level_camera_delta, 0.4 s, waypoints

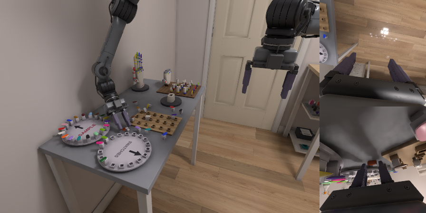R -170 452 668, 44 71 -56, 79 0 62, 34. L 308 212 488, 0 100 0, 92 0 -40, 94. Base. Camera 477, -1 47 88, 100 2 0

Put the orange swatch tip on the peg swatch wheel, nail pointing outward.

R500503500500500500466 L500500500 B500500500
